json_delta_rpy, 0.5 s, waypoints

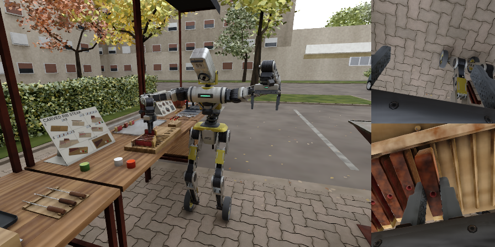R 380 -330 97, 0 0 -100, -100 -6 0, 19. L 464 419 322, 0 0 -100, 0 -100 0, 110. Base. Camera 1593 404 518, -90 -35 -26, -35 94 -1

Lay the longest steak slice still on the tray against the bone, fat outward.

{"right": {"position": {"x": 0.5, "y": 0.5, "z": -9.6}, "rotation": {"roll": 0.0, "pitch": 0.0, "yaw": 0.1}, "grip": 0.14}, "left": {"position": {"x": 0.1, "y": 0.4, "z": -0.2}}}
